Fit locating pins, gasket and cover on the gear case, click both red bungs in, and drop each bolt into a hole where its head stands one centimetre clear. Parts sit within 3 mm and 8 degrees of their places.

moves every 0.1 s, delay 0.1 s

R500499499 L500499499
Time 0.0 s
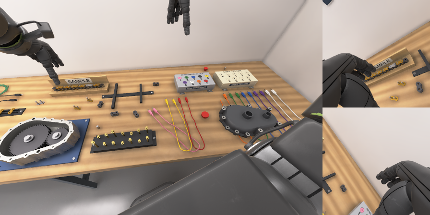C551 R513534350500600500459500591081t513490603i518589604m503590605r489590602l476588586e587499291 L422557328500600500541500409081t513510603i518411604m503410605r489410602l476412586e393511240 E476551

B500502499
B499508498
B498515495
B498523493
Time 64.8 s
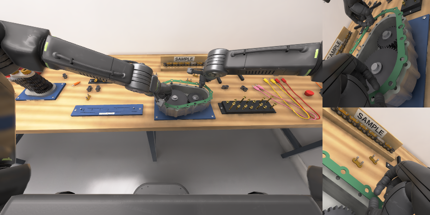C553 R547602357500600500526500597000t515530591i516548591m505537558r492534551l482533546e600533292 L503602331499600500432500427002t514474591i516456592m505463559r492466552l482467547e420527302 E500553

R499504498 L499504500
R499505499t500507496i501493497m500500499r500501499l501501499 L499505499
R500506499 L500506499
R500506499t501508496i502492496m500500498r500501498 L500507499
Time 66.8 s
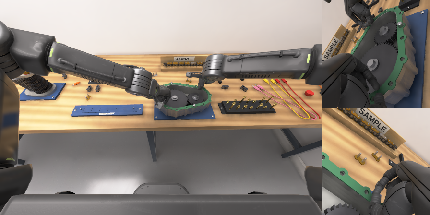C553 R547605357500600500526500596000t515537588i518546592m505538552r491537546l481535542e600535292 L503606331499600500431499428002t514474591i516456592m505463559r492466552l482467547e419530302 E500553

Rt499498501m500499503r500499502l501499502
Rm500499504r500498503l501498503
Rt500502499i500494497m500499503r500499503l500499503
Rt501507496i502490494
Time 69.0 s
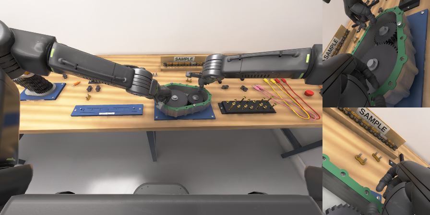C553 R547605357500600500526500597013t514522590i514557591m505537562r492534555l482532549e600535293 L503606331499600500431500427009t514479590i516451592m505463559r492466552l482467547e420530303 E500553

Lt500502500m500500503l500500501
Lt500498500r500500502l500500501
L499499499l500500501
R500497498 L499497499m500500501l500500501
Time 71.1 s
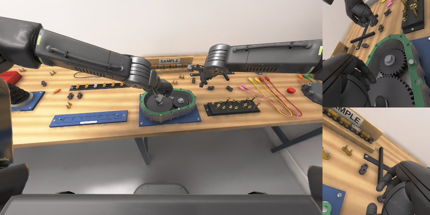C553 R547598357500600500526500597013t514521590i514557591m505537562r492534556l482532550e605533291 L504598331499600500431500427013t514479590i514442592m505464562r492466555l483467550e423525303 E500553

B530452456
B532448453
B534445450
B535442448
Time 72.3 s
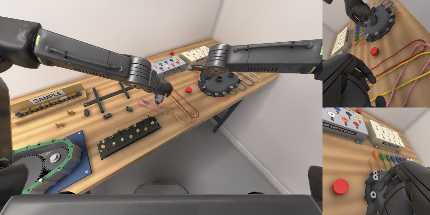C553 R547598356500600500526500597013t514521590i514557591m505537562r492534556l482532550e604532290 L503598331499600500431499427013t514479590i514442592m505464562r492466555l483467550e422525303 E500553

B526458462
B523464467
B519470472
B516476478
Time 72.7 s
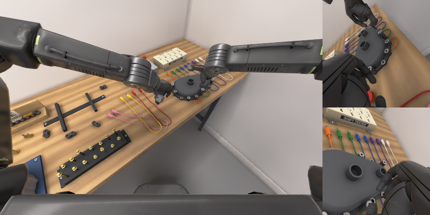C553 R546598356499600500526500597013t514521590i514557591m505537562r492534556l482532550e602532290 L503598331499600500431499427013t514479590i514442592m505464562r492466555l483467550e420525301 E500553

B512482484
B507489490
hold
hold
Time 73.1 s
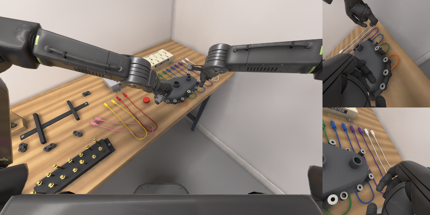C553 R546598356500600500526500597013t514521590i514557591m505537562r492534556l482532550e599532290 L503598331499600500431499427013t514479590i514442592m505464562r492466555l483467550e417525299 E500553

hold
hold
hold
hold
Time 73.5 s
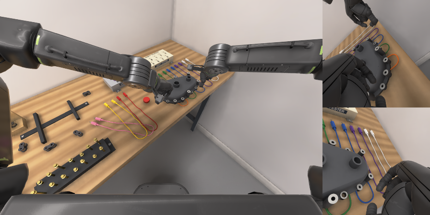C553 R547598357500600500526500597013t514521590i514557591m505537562r492534556l482532550e601533291 L503598331499600500431500427013t514479590i514442592m505464562r492466555l483467550e419525301 E500553

hold
hold
hold
hold
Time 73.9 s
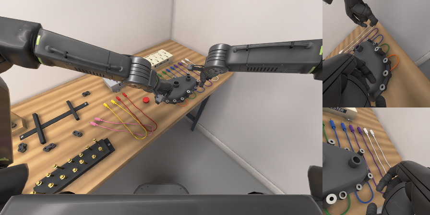C553 R547598357500600500526500597013t514521590i514557591m505537562r492534556l482532550e601533291 L503598331499600500431500427013t514479590i514442592m505464562r492466555l483467550e418525300 E500553

hold
hold
Lt500502503i500497504m500500503
Lt500510511i501487512m499496519
Lt500522514i502477513m499479536
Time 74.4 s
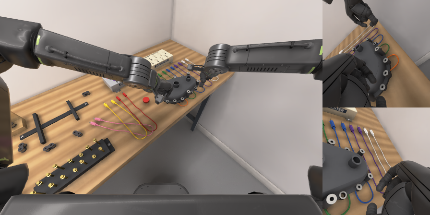C553 R547598357500600500526500597013t514521590i514557591m505537562r492534556l482532550e601533291 L503598331499600500431500427019t514482595i514437598m505464569r492466555l483467550e418525300 E500553

Lt500526509i503477507m500459536
Lt499521502i505484500m501456523
Li504492498m501469506
Lt499505499i503496499m501483500
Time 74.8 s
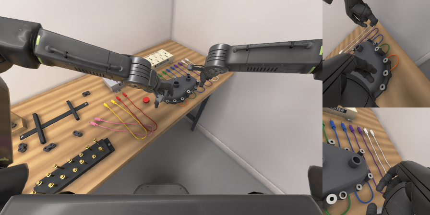C553 R547598357500600500526500597013t514521590i514557591m505537562r492534556l482532550e601533291 L503598331499600500431500427080t513509604i519413605m505418606r492466555l483467550e418525300 E500553

hold
Lm500496500
L500499500t500498500i500507501m500504500
R499494498500498500500 L502497503500501500500t500492501i500512501m500511500
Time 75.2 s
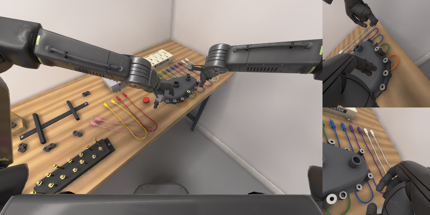C553 R547598357500600500526500597013t514521590i514557591m505537562r492534556l482532550e601533291 L503598331499600500431500427081t513510603i520413605m505412605r492466555l483467550e419525300 E500553

R499488497500496500500 L505495509500503500500t500488501i500514501m500513500
R498478496500493500500 L510492521500506500500t500486500i500512500m500513500
R496470494500490500500 L516492533500507499500t500488500i500505500m500505500
R494462490500487500500 L521494545500508499500t500494500i500504500m500505500
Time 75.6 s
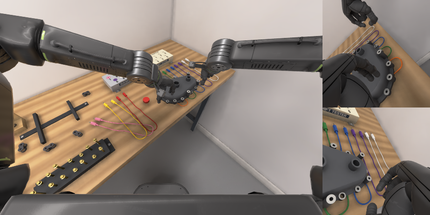C553 R546592356500600500519500598013t514521590i514557591m505537562r492534556l482532550e602531289 L507596338499600500427499432054t513494604i520428605m505427605r492466555l483467550e422525302 E500553

R491457485500485500500e508484485 L525498552501508499500t500496500i500501500m500502500
R487454478500483500500e508483483 L526502554501507500500t500490500i500505500m500505500r500500499l500500499
R483453472500481500500e507484483 L525507553501507499500t500498500i500501500m500501500r500500501l500501500
R479454466500480500500e506485483 L522512546501507499500t500501500m500501500
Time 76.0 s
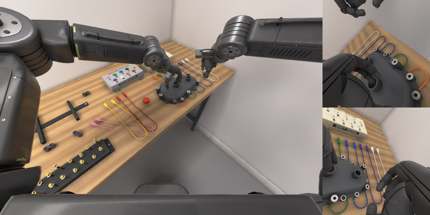C553 R542576349500600500499500600013t514521590i514557591m505537562r492534556l482532550e605525282 L516596357499600499421499439043t513487604i520431605m505430605r492466555l482467550e433534308 E500553

R476455461500479500500 L517516537501507499500i500499500
R472457456500478500500 L511515524501506499500
R470459453499477500500 L506513513l500499500
R469463450499477500500 L502508505501502500500
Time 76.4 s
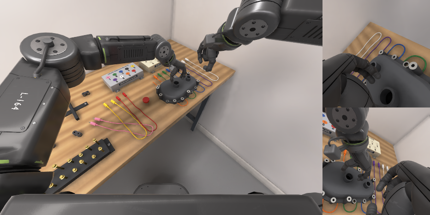C553 R533561335500600501473499596013t514521590i514557591m505537562r492534556l482532550e607520277 L521601367500600499417500445047t513490604i520430605m505430605r492466556l482468550e442544311 E500553

R468466449499476500500e498487492
R468471449499474500500e497487493 L499500500
R469474451499473500500
R473479457499472500500
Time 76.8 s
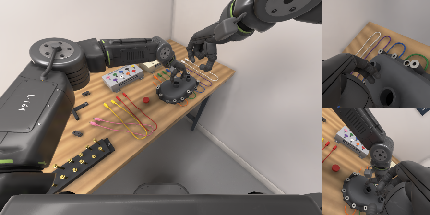C553 R522550318501600501445500583013t514521590i514557591m505537562r492534556l482532550e606515274 L521602368500600500416500446047t513490604i520430605m505430605r492466556l482467550e443545312 E500553

R478484465499472500500
R485490476499477501500
R490495486499483501500
R495498493500490501500
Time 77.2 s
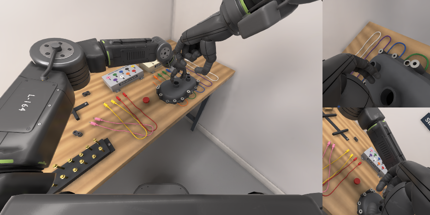C553 R517546308500600500423500564013t514521590i514557591m505537562r492534556l482532550e606516275 L521602368500600500416500446047t513490604i520430605m505430605r492466556l482467550e443545311 E500553

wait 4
R499499499
hold
R498499498 L499499499
hold
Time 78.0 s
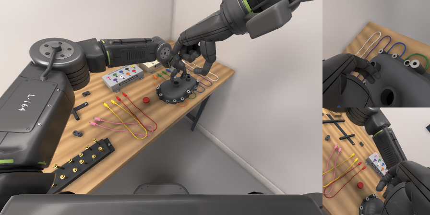C553 R516545308500600500421499561013t514521590i514557591m505537562r492534556l482532550e606516275 L521602368500600500416500446047t513490604i520430605m505430605r492466556l482467550e443545311 E500553

hold
hold
hold
L498502498
L497506498
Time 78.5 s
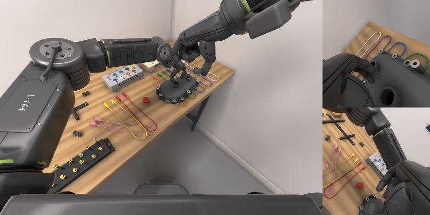C553 R516545307500600500421499561013t514521590i514557591m505537562r492534556l482532550e606516275 L521602368500600500416500446047t513490604i520430605m505430605r492466556l482467550e443545311 E500553

L497512497
L497515497500499500500
L497514497
L498510498
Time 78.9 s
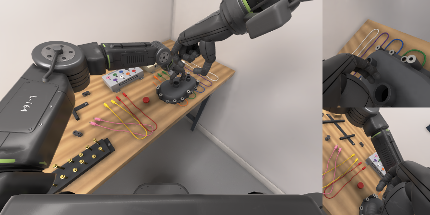C553 R516545307500600500421499561013t514521590i514557591m505537562r492534556l482532550e606516275 L520607368500600500417500445047t513490604i520430605m505430605r492466556l482467550e442547312 E500553

R499499499
L499502499
hold
Lt500495500i500505500m500505500
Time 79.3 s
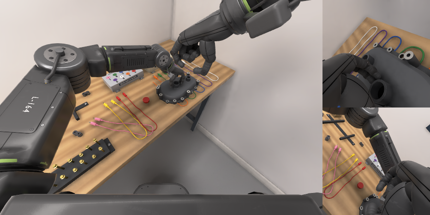C553 R516545308500600500421499561013t514521590i514557591m505537562r492534556l482532550e606516275 L520609368500600500417500445047t513490604i520430605m505430605r492466556l482467550e442548312 E500553

hold
Lt500495500i500505500m500505500
Lt500496500i500505500m500505500
Lt500496500i500505500m500505500
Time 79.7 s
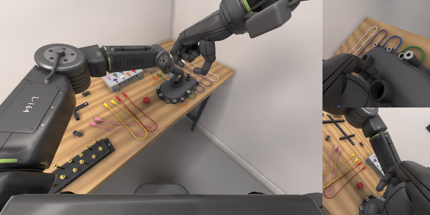C553 R516545308500600500421499561013t514521590i514557591m505537562r492534556l482532550e606516275 L520609368500600500417500445036t513485604i520437605m505436605r492466556l482467550e442548312 E500553

Lt500496500i500505500m500505500
Lt500496500i500506500m500505500
Lt500496500i500501500m500499500
L499499498t500493499i499504499m500503499r500500499l500500499
Lt501485496i499508497m500507497r500500497l500500498
Lt502478493i499512496m500511496
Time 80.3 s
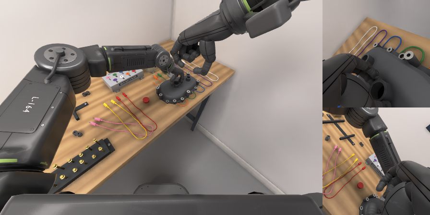C553 R516545307500600500421499561013t514521590i514557591m505537562r492534556l482532550e606516275 L520609368500600500417500445029t513481605i520440606m505439605r492466555l482467550e442548312 E500553

Li499512497l501500498
L499497498i499513498m499511497r500500498l501500498
L499494498t502479494i498513497r500500498
L499489498500501499500r500500498l500500498e499494499
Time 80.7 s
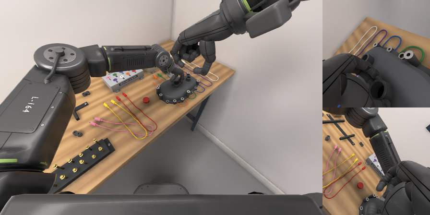C553 R516545307500600500421499561013t514521590i514557591m505537562r492534556l482532550e606516275 L520608367499600500417499445027t513480604i521440606m505441605r492466552l483467547e442548311 E500553

L498481498t502481495i498512497m500509497r499500498l500500498
L496474497500503499500t502479493i498513496m500510496r499500498
L492469495501505499500r500500498l500500498
L485466491501507499500r500499498
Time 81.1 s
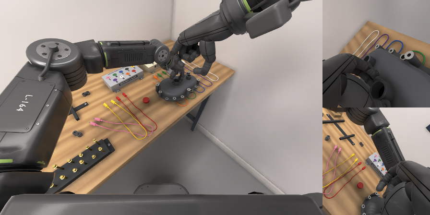C553 R516545307499600500421499561013t514521590i514557591m505537562r492534556l482532550e606516275 L519602367500600500415500447027t513480604i520440606m504442605r492466550l482467545e439544311 E500553

L478466487501508499500l500499499
L469469482500509500500
R499500498500500499500 L462472478500510499500e459489488
L456475474500510499500t501479494r500499499l500499499
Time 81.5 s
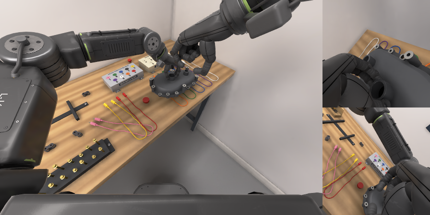C553 R516545307500600500421500561013t514521590i514557591m505537562r492534556l482532550e606516275 L509591362501600501410501457027t513480604i520440605m504442605r492465548l482466544e428540308 E500553

L452478472500509499500
L449482471500509499500
R499499499 L448485470500509499500
L447487470500509499500e452505472
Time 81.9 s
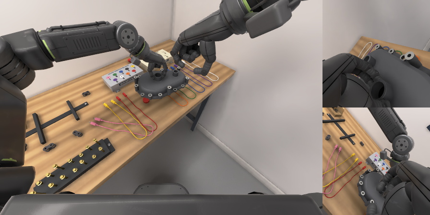C553 R516545307500600500421500561013t514521590i514557591m505537562r492534556l482532550e606516275 L492585352502600501406503467027t513480604i520441605m504442605r492464547l482465543e410539300 E500553

L447489469499509499500e456504470
L447491469499509500500e459505468
L447493469499509500500e461508466
L448494470500509499500e464510465
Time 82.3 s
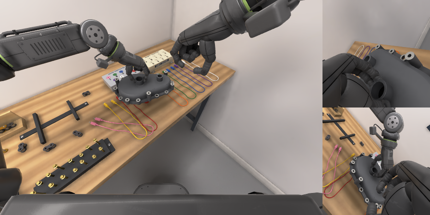C553 R516545308500600500421500561013t514521590i514557591m505537562r492534556l482532550e606516275 L474582342503600501403503477027t513481604i520441605m504442605r492464547l482465543e394541289 E500553

L448496470500510499500e467511464
L451498471499511499500e472512466
L455499473499512499500e478511470
L464500479499512499500e485508478
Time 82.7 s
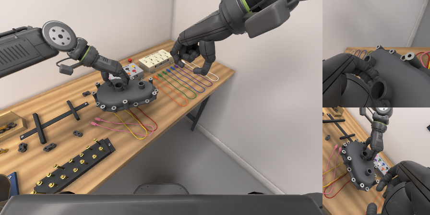C553 R516545308500600500421500561013t514521590i514557591m505537562r492534556l482532550e606516275 L456581332505600501401505490027t512481604i520441605m504442605r492464547l482465543e383545276 E500553

L475500485500511499500
L486500491500508500500
L494500495
hold
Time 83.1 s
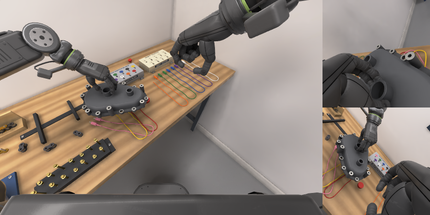C553 R516546308500600500421500561013t514521590i514557591m505537562r492534556l482532550e606516276 L450582329505600500400505500027t512481604i520441605m504442605r492464547l482465543e381547272 E500553

L500498498
hold
hold
hold
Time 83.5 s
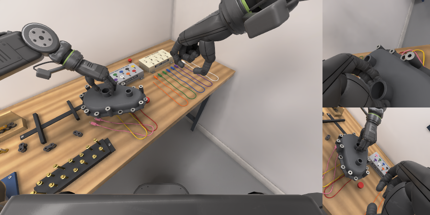C553 R516545308500600500421500561013t514521590i514557591m505537562r492534556l482532550e606516275 L449583329505600500400505501027t512481604i520441605m504442605r492464547l482465543e381547272 E500553

hold
L502498499
hold
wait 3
B498503506
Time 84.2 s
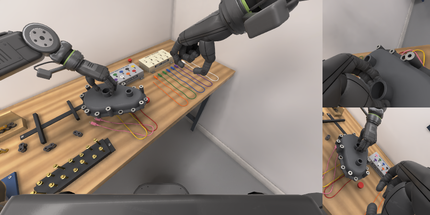C553 R516545308500600500421500561013t514521590i514557591m505537562r492534556l482532550e606516275 L450583329505600500400505501027t512481604i520441605m504442605r492464547l482465543e381547272 E500553

B494508517
L499497497500500499500 B490514530
R496498496500500500500 B486519542
B483524552
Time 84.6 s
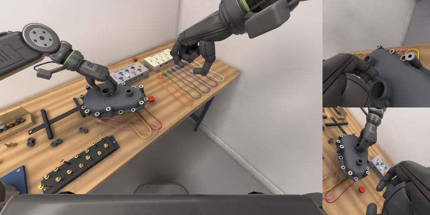C553 R516546307500600500421500561013t514521590i514557591m505537562r492534556l482532550e603516276 L449582328505600500400505501027t512481604i520441605m504442605r492464547l482465543e377547268 E500553

L498498498 B479528560
B477531566
B475532572
B474533575
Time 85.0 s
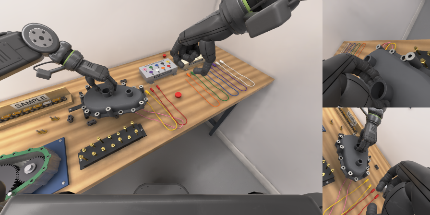C553 R516545307500600500421500561013t514521590i514557591m505537562r492534556l482532550e603516277 L450583328505600500400505501027t512481604i520441605m504442605r492464547l482465543e377547267 E500553

B473534576
B474534574
B475532571
B477529565
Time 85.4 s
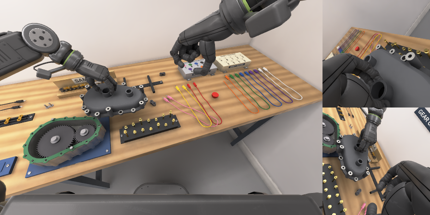C553 R516545308500600500421500561013t514521590i514557591m505537562r492534556l482532550e604516277 L450583328505600500400505501027t512481604i520441605m504442605r492464547l482465543e378547267 E500553

B480526558
B484523549
R503500499 B487518539
B491512527
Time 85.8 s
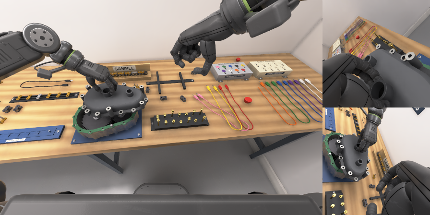C553 R516545308500600500421500561013t514521590i514557591m505537562r492534556l482532550e606517277 L450583329505600500400505501027t512481604i520441605m504442605r492464547l482465543e380547271 E500553

B495507515
hold
hold
hold
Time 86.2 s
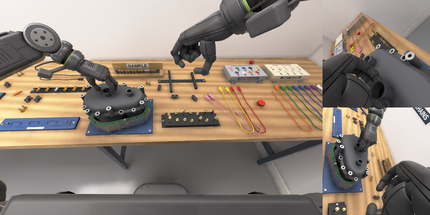C553 R516545308500600500421500561013t514521590i514557591m505537562r492534556l482532550e607517276 L450583329505600500400505501027t512481604i520441605m504442605r492464547l482465543e381547273 E500553

hold
hold
hold
hold
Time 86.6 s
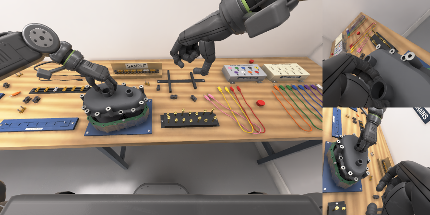C553 R516545308500600500421500561013t514521590i514557591m505537562r492534556l482532550e606516276 L450583328505600500400505501027t512481604i520441605m504442605r492464547l482465543e381547272 E500553

hold
L501500498
L500503496500499499500
L500507493500498499500
